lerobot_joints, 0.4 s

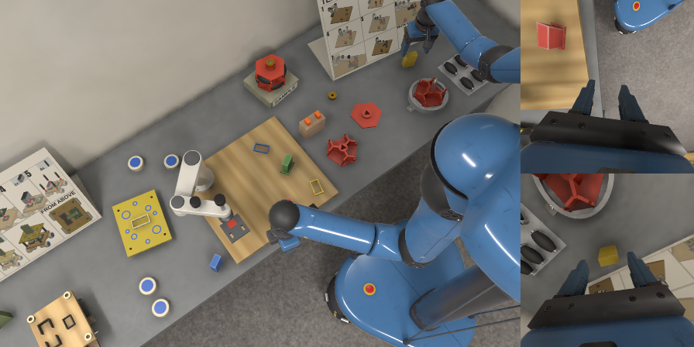R joints 16 31 52 1 -83 12, 588 -359 90, 0 1 -100, 47 88 1, 70. L joints 43 -10 114 0 -104 34, 292 413 135, 0 0 -100, -98 22 0, 44. Torso joints 819. Base. Camera 4 615 1400, 36 -19 -91, -57 -82 -5
{"right_j1.pos": 16.0, "right_j2.pos": 30.8, "right_j3.pos": 52.1, "right_j4.pos": 0.6, "right_j5.pos": -83.0, "right_j6.pos": 11.8, "right_grip.pos": 74, "left_j1.pos": 43.0, "left_j2.pos": -10.1, "left_j3.pos": 113.8, "left_j4.pos": 0.0, "left_j5.pos": -103.7, "left_j6.pos": 34.3, "left_grip.pos": 47, "t1.pos": 818.7, "forward.pos": 0.0, "left.pos": 0.0, "turn_left.pos": 0.0}

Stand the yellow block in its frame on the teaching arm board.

{"right_j1.pos": 16.0, "right_j2.pos": 31.1, "right_j3.pos": 51.3, "right_j4.pos": 0.0, "right_j5.pos": -82.2, "right_j6.pos": 11.7, "right_grip.pos": 74, "left_j1.pos": 42.9, "left_j2.pos": -10.1, "left_j3.pos": 113.9, "left_j4.pos": 0.0, "left_j5.pos": -103.7, "left_j6.pos": 34.4, "left_grip.pos": 47, "t1.pos": 818.7, "forward.pos": 0.1, "left.pos": 0.1, "turn_left.pos": 0.0}
